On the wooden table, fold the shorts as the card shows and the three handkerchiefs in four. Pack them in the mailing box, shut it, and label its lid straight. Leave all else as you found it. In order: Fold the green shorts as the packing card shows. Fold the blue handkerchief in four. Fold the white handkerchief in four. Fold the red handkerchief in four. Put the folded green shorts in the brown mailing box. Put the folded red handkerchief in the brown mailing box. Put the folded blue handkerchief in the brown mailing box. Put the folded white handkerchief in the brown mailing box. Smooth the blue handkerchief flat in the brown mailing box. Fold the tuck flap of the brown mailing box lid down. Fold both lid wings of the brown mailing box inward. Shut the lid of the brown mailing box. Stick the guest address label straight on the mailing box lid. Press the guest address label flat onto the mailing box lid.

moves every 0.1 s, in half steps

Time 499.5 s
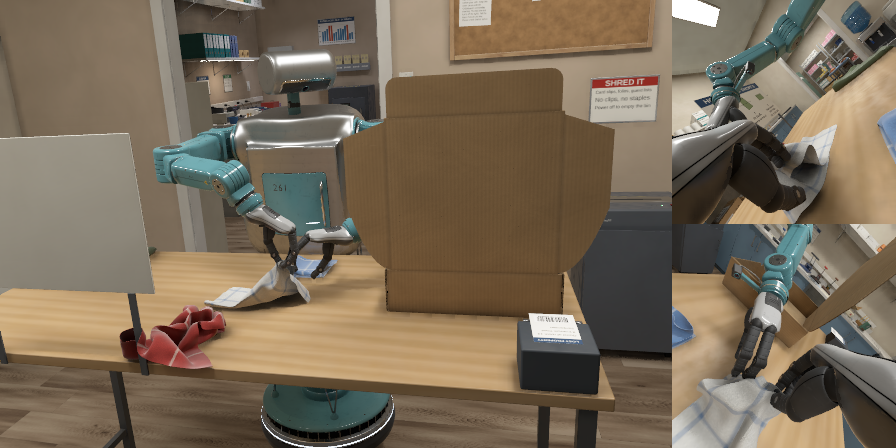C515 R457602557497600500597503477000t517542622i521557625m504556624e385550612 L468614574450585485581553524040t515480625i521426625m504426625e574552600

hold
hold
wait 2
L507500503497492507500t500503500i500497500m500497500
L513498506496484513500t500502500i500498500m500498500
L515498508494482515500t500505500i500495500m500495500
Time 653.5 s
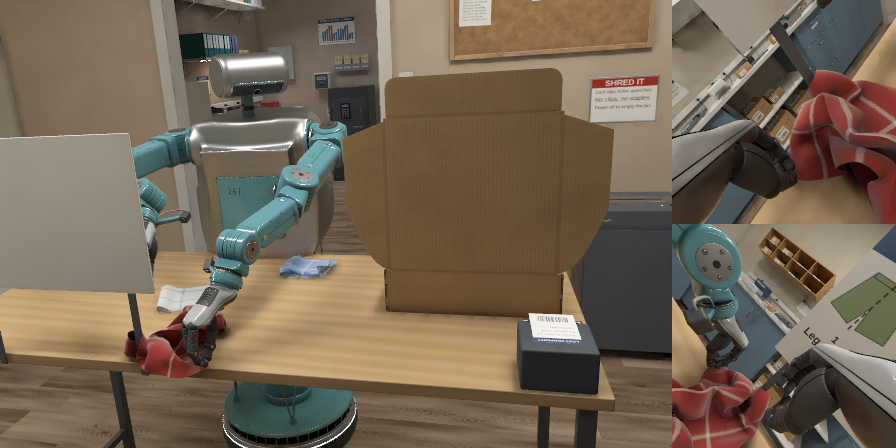C515 R391596518503593465507464407033t515523624i521570625m504570625e339555613 L423627494497600496550504586000t516457622i521445624m504442624e467565580

hold
hold
Lm500501500
Li500503499
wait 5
L500490502
L502484510
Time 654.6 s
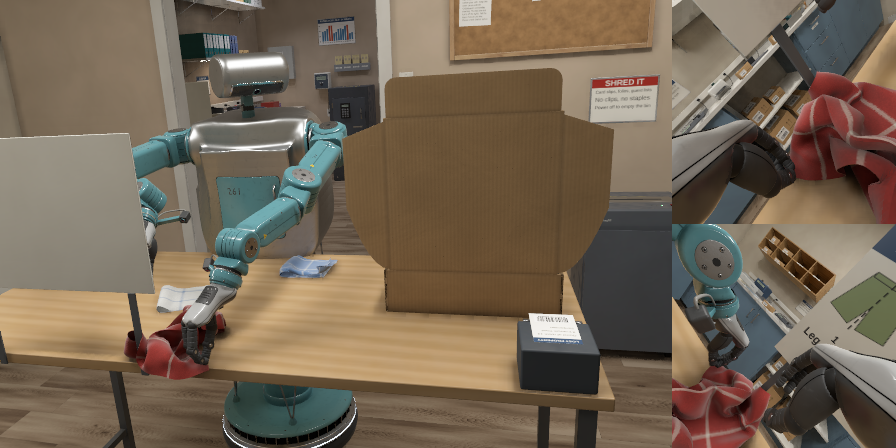C515 R391596518503593465507464407033t515523624i521570625m504570625e339555613 L423625494497600496550505586000t516456622i520445624m504443624e469566579

L505484515
L505486517e553502491
L503482516t500502502i501500501m500503501
L503482516
L503482516i500501501m500503501
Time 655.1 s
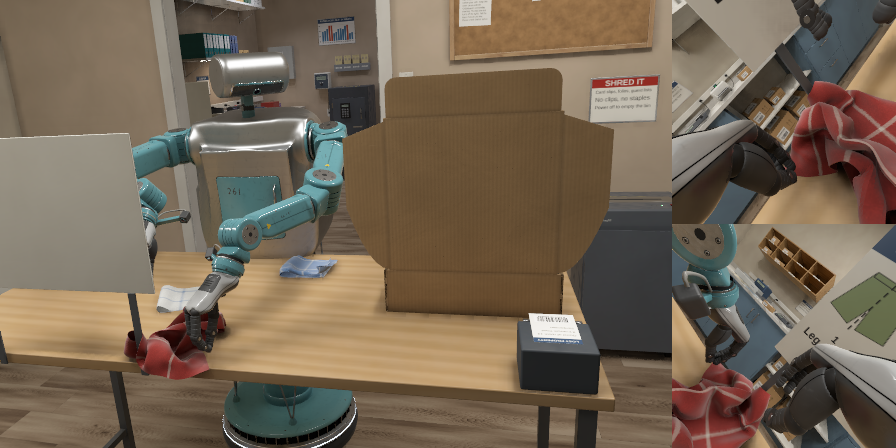C515 R391596518503593465507464407033t515523624i521570625m504570625e339555613 L424621499497600496550505586000t515458624i521445625m504446625e482567577

L502484514t500499501i500503501m500504500
L501490508i500504501
Lt500499500i500501500m500501500
Lt500494498i499504498m500502499
Lt501491497i499506497m500503499
